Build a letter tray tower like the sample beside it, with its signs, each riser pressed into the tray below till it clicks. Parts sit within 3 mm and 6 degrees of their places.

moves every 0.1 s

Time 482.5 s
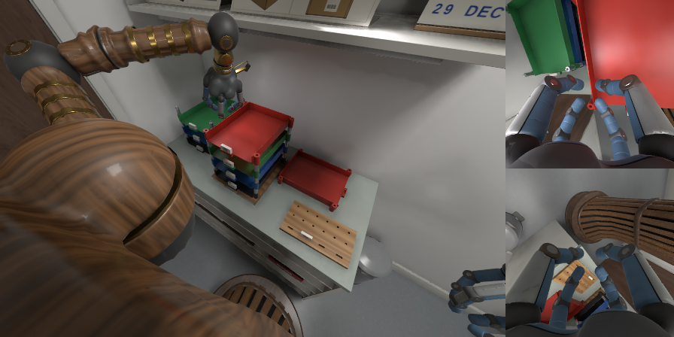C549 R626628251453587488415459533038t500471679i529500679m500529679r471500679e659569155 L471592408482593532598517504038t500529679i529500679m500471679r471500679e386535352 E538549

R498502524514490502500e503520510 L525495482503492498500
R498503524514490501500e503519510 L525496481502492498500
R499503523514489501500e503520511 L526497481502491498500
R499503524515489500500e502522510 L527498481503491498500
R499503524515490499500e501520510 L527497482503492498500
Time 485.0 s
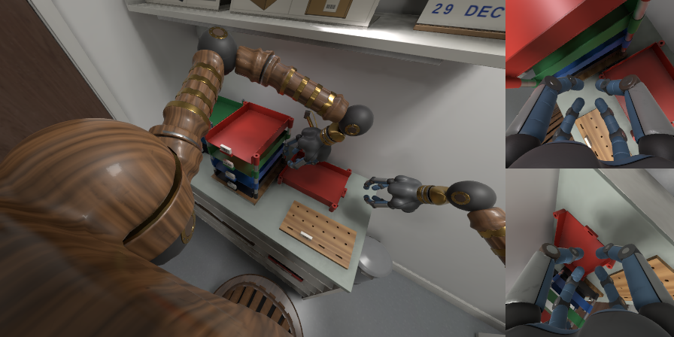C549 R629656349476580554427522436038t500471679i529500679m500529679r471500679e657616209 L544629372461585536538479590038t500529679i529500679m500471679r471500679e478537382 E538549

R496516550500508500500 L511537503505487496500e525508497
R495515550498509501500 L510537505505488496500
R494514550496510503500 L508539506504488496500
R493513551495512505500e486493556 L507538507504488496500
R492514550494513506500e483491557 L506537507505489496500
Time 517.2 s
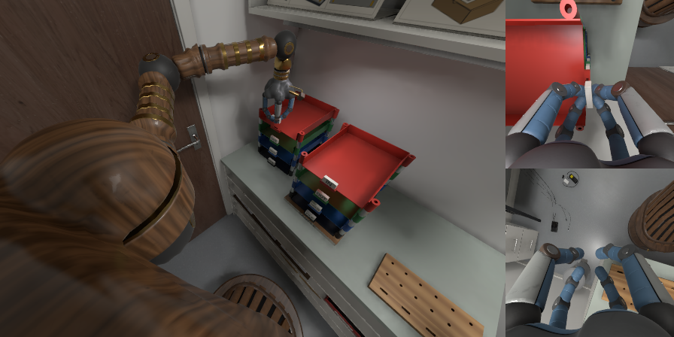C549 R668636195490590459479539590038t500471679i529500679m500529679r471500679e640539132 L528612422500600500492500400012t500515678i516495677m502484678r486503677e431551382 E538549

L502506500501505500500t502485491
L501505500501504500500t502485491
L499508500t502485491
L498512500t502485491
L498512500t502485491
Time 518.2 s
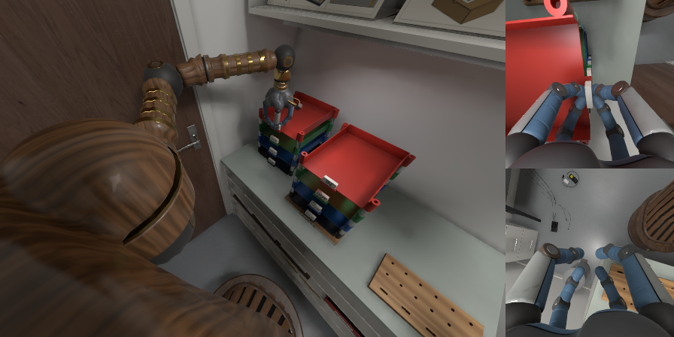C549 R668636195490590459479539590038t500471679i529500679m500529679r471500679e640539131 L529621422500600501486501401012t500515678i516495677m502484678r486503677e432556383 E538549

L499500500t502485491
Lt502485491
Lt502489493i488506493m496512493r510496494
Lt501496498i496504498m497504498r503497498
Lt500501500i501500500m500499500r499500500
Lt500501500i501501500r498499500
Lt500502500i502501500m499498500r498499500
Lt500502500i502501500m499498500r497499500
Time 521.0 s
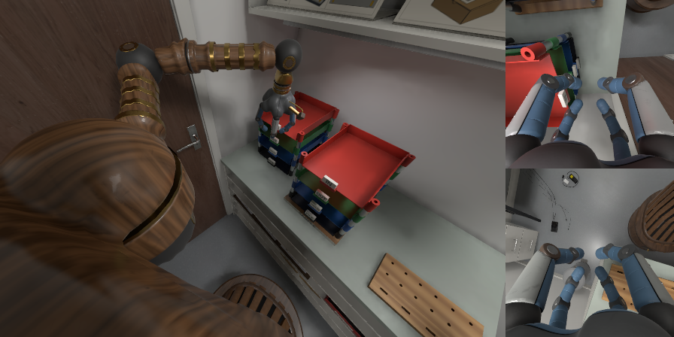C549 R668636195490590459479539590038t500471679i529500679m500529679r471500679e640539132 L522610396495599514486514402048t500534679i534500679m500466679r466500679e422542378 E538549

L490500465503499504500e502493499
L493499474502500503500
L495499483
L497500492500500501500
hold
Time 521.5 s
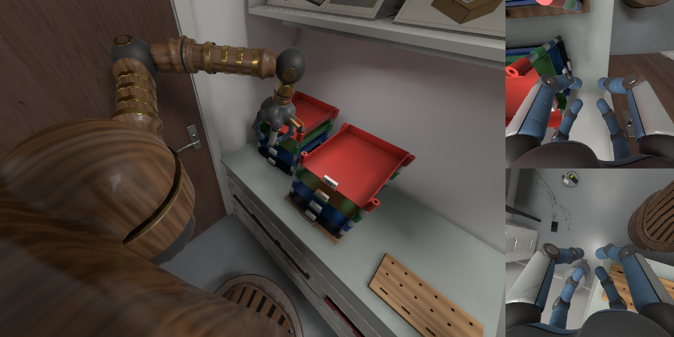C549 R668636195490590459479539590038t500471679i529500679m500529679r471500679e640539132 L519610384490598519485517403048t500534679i534500679m500466679r466500679e422539377 E538549

hold
hold
hold
hold
hold
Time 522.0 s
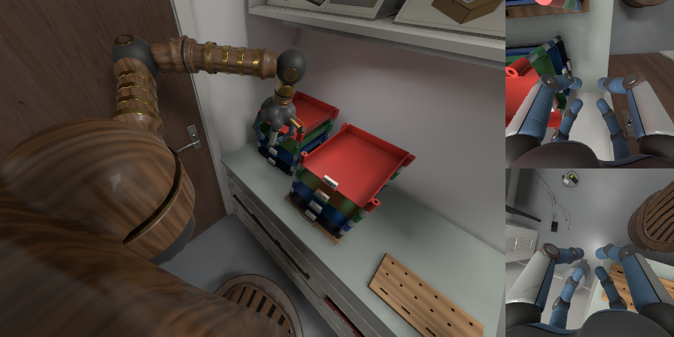C549 R668636195490590459479539590038t500471679i529500679m500529679r471500679e640539132 L519610384490598518485517403048t500534679i534500679m500466679r466500679e422539377 E538549

hold
hold
hold
hold
hold
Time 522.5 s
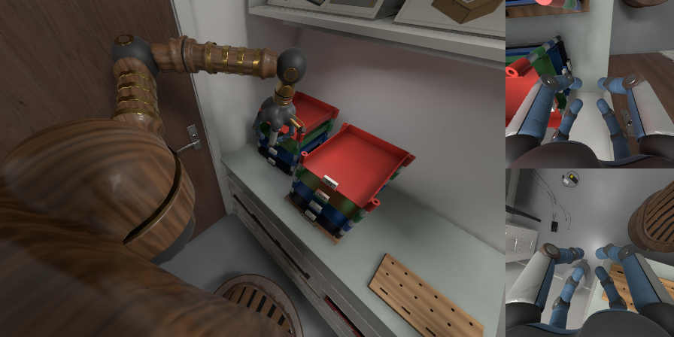C549 R668636195490590459479539590038t500471679i529500679m500529679r471500679e640539132 L519610384490598518485517403048t500534679i534500679m500466679r466500679e422539377 E538549

done
